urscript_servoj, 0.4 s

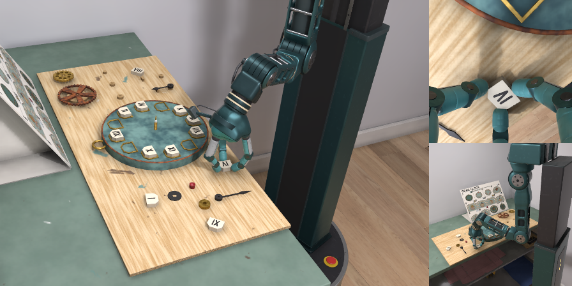R joints -16 -9 121 -14 -75 -160, 379 61 26, 0 0 -100, -100 8 0, 31, tips 0 -24 152, 20 12 152, -21 12 152. Torso joints 699. Base. Camera 1219 749 889, -61 -53 -60, -70 71 9
servoj([-0.2828, -0.1518, 2.1109, -0.2393, -1.3043, -2.7941])
rq_move(202)
set_thumb([0.000, -0.024, 0.152])
set_index([0.020, 0.012, 0.152])
set_middle([-0.021, 0.012, 0.152])
set_torso([0.699])
set_base([0.000, 0.000, 0.0000])

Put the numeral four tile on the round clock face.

servoj([-0.2794, -0.1504, 2.1265, -0.2363, -1.3192, -2.8011])
rq_move(234)
set_thumb([0.000, -0.018, 0.150])
set_index([0.013, 0.007, 0.149])
set_middle([-0.013, 0.007, 0.149])
set_base([0.000, 0.000, -0.0002])
